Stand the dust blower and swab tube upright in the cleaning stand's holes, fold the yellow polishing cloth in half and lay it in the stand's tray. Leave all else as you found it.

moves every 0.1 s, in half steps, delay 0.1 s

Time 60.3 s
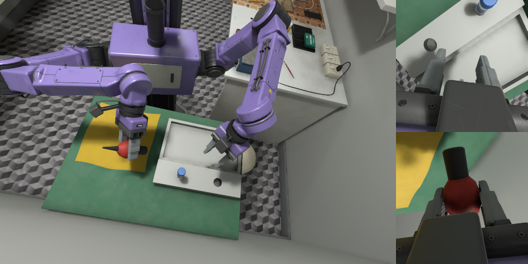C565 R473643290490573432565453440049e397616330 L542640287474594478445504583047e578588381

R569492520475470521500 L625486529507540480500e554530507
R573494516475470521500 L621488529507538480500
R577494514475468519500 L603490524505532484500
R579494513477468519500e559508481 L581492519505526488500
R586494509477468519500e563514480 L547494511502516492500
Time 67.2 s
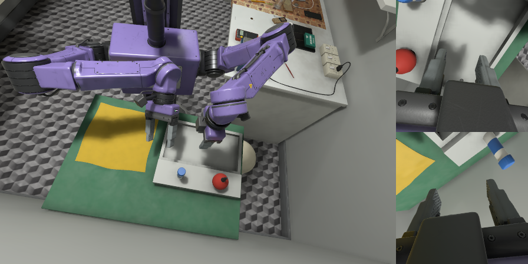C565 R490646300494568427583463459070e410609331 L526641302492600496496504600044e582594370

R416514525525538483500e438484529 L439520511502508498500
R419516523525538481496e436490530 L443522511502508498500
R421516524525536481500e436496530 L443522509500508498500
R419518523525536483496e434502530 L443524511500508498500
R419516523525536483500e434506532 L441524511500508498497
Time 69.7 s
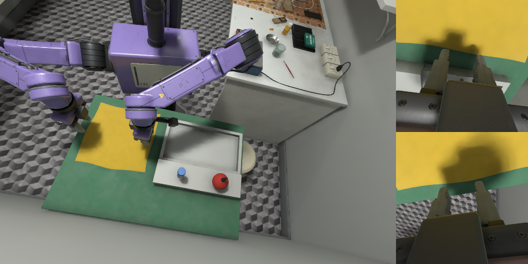C565 R425665320500600500483500401039e357632365 L482665310500600500517500599038e551592355

R506552504 L500554506
R504550502 L500552504
R504542502 L500544504e501510486
R502534502 L502534504e501510488
R502522502 L502520502e502506492
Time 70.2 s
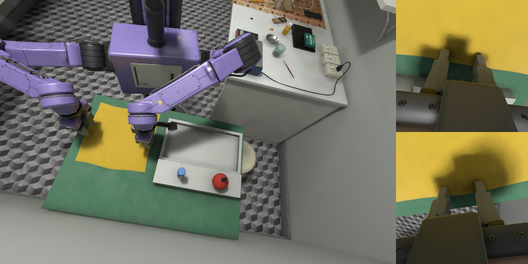C565 R425675321500600500483500401039e356635365 L482675311500600500517500599038e551594352

R500512500500500500496 L500510500500500500496e500504496
R500506500 L500506500
R500506500500500500496 L500506500500500500496
L500506500500500500496
R500506498500500500496 L500506500500500500496
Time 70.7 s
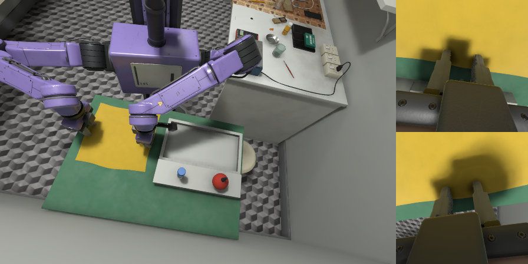C565 R426676321500600500483500401032e356636365 L482676312500600500517500599031e551595352

L500506498500500500496
R498506498500500500496 L500506498500500500496
L500506498502500500496
R498506498500500500496 L500506498502500500496
L500506498500500500496
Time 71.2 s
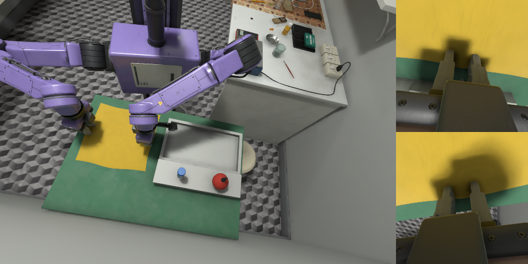C565 R426676321500600500483500401023e356636365 L482676312499600500517500599022e551595352

R498506498500500500496 L500506498500500500496
L500504498500500498496
R500504498500500500496 L500504498500500498496
L500502498500500500496
R500504498500500500496 L500502500500500500496
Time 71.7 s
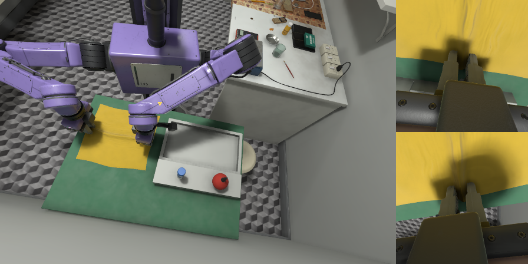C565 R426676321500600500483500401016e356636365 L482676311500600500516500599014e551595352

L500504500502500500496
R498504500500500500497 L500504500502502500497
L500504500502502500497
R500504500500500500497
L500504500500500498497
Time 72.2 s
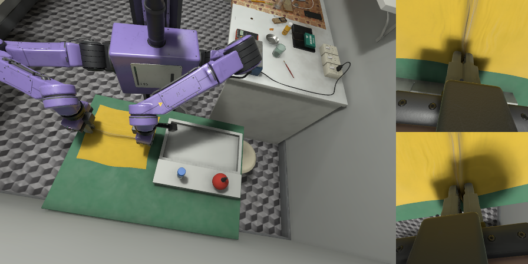C565 R426676321500600500483500401005e356636365 L482676311499600500517500599004e551595352

R500504498500500500497
hold
hold
hold
R500484498 L502484500500500500504
R500460498500500500504 L502460500
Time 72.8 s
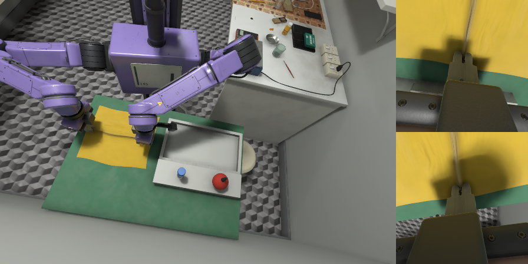C565 R426676321500600500483500401002e356636365 L482676312500600500517500599002e551595352

R504426498 L504426498
R508400498 L508400498
R510382499e525440487 L512382497
R514376495e531434486 L516376495
R529378490e543424480 L529378490
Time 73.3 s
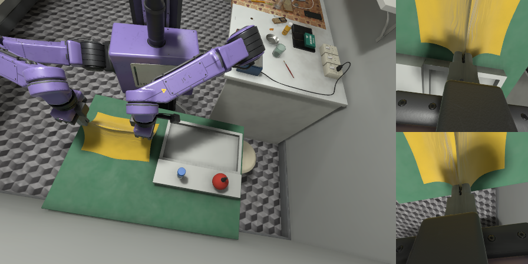C565 R427655320500600500483500401002e360625363 L484654311499600500517500599002e553590358

R547388483 L547388483
R578414472 L576416472
R602446464 L600448464e556506507
R619478457 L617478457
R623496453e594458429 L623496453
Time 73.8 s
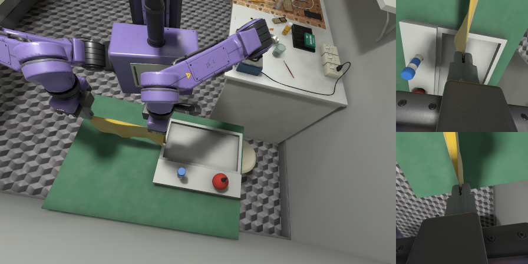C565 R444637314499600500483500401002e376608355 L500637305499600500517500599002e562590362

R625506453e598470429 L625506453
R625508455e602478434 L623508455
R625510455e608484440 L623508455
R627510455e613488446 L625508455
R625510453e619494453 L625508455
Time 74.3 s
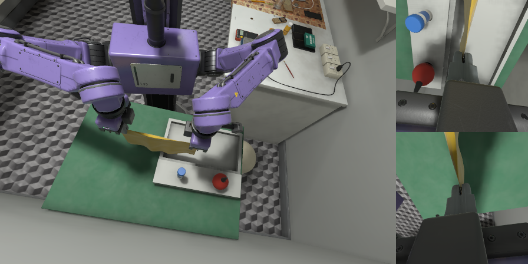C565 R471638304499600500483500401002e399602341 L528638294499600500517500599002e576595362

R625510453e623502459 L623508455
R625510453e628510465 L623506457
R621510455 L619506457
R604508462 L602506462
R582506471 L580504471
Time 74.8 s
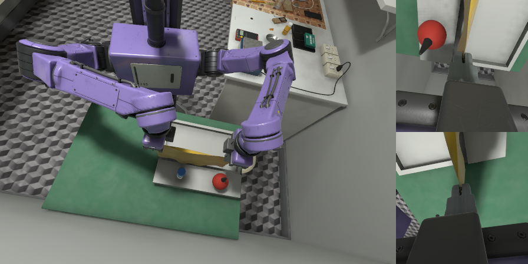C565 R498640294500600500483500401002e427603334 L554640284499600500517500599002e585602361

R547504481 L547502485
R521504491500498500500
hold
L498498500
hold
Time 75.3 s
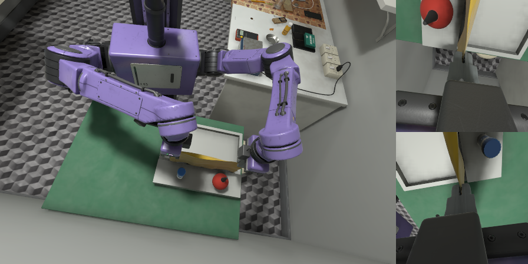C565 R504640291500600500484500401002e435605333 L560640282500600500517500599002e586603360

hold
hold
hold
R501520512494500500500 L501520510496500500500
R505540524488502501500 L505542524488500501500
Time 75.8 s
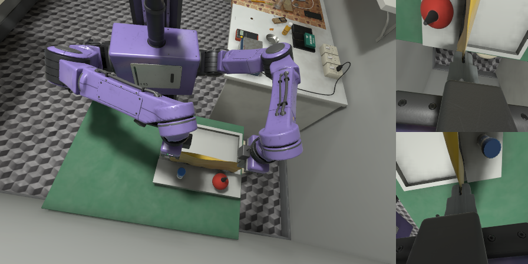C565 R504641292500600500484500401002e434605333 L560641282500600499517501599002e586603361

R507552546478502503500e458490502 L509554547480500503500e583538563
R510552563472500504500 L512554565474500507500
R512552575470500504500 L512550575470500506500
R512550579472500504500 L510550579470500506500e589586589
R512554577472500504500 L510552577472500504500e584612581
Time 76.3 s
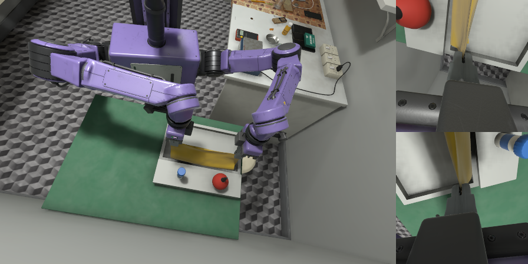C565 R507653305497598480483479404002e427601336 L563653296496598480516521596002e606615378

R512554573472500504500 L510556573474500505500e572630572
R510554565474500505500 L510554563476500505500
R509550557478500505500 L509550555478500503500
R505548546484500503500e523490515 L507548546482500503500
R504548540488500503500e526496509 L506548540486500501500
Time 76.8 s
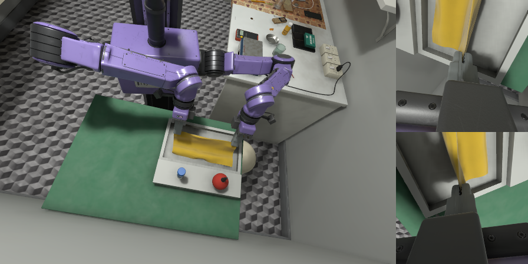C565 R509664319493592461484460409002e431596342 L565664309493592461515540591002e618642393

R504548532492500502500 L504550534492500502500
R505546526494500502500 L503546526496500500500
R503530516 L501530516
R502514508 L500514508
hold
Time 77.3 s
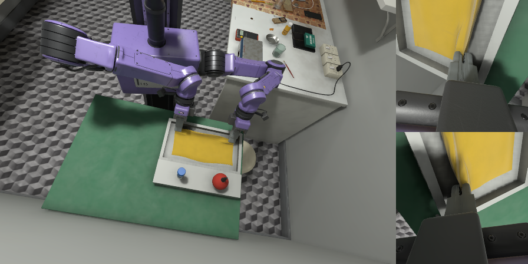C565 R510673324492590457485456411002e435596343 L566672315493590457515544589002e619654399

hold
hold
hold
R500498500500500500512 L500502498500500500512
L500500498
R500496500 L500496498
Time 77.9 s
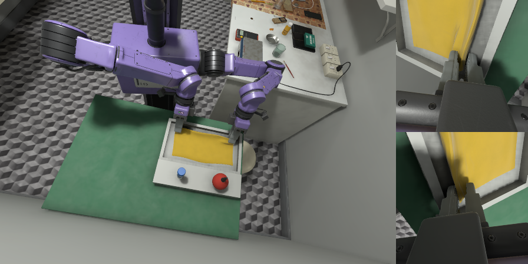C565 R510673324492590457485457411014e435596343 L566673315493590457515544589014e619654399

R500492502 L500492502
R500480504 L502480504
R502468508500500500512 L502468508500500500512
R501458512502500498500 L501456512502500500500
R501448514504500498528e487490509 L501448514506500500528
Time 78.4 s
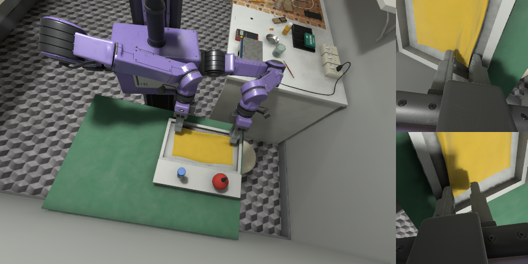C565 R510668325493590457485457411026e434594345 L566668316493590457515543589026e619653398

R501430518508500498500e483488511 L503430518510500499500
R503416522512500499516e483486515 L505414522512500497516
R503416524514500499500e487486519 L503416524512500497500
R503432520512500499500 L501430520512502499500
R503458512 L501458512
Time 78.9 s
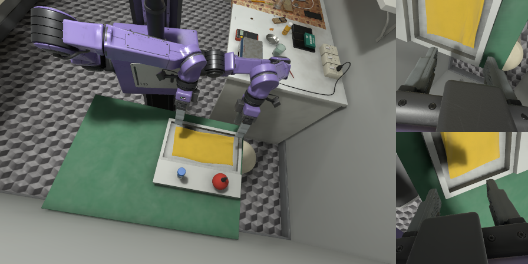C565 R511651330494593465484464408070e430591348 L567651321494593465516536592070e618642395

R502482504
hold
hold
hold
hold
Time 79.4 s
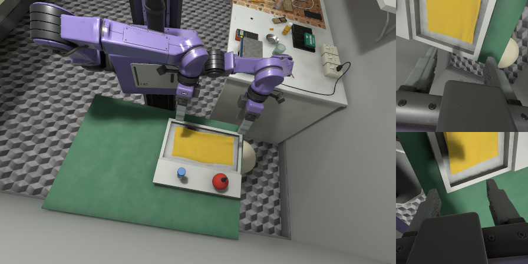C565 R511649331494594466484466407070e430591349 L567649321494594466516534593070e618640394

hold
hold
hold
hold
hold
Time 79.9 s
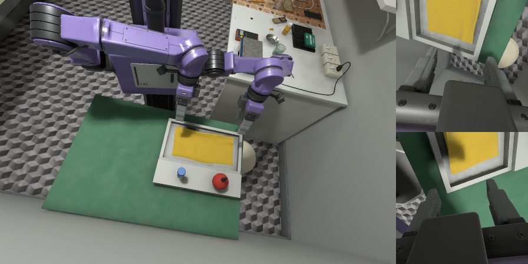C565 R511649331494594466484465408070e430591349 L567649321494594466516534593070e618640394

done
